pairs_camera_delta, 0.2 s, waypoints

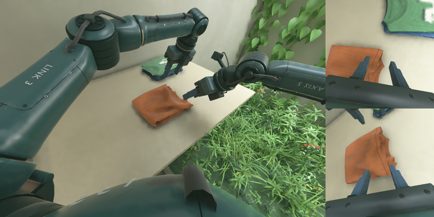R 110 -50 477, -52 25 82, 80 -19 57, 49. L 39 -161 555, -30 50 81, 83 -29 48, 49. Base. Head 12 45. Camera 382, 0 -71 -71

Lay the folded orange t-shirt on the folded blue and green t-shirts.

R: position x=+0 y=+3 z=+6 rotation rx=+0.0 ry=-0.4 rz=+0.4 grip=+3 | L: position x=-2 y=+9 z=+8 rotation rx=-3.0 ry=-0.4 rz=-0.3 grip=+2 | base forward=+0 left=+0 turn_left=+0.0
